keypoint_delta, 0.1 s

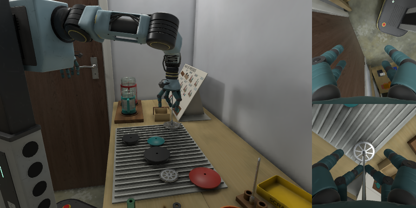R 67 314 910, -5 100 -6, -78 0 62, 78, tips 19 -47 131, 19 47 131, -19 8 129, -19 -8 130. L -513 202 1178, 0 100 0, -17 0 -99, 80, tips 19 48 131, 19 -48 131, -19 -48 131, -19 48 131. Base. Camera 1201, 0 32 95, 100 1 0

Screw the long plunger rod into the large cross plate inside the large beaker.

R498502503458499473528500538t500501500i500500500m500486493r500514493 L500500500499500495501500504t500500500i500500500m500500500r500500500 B500500500
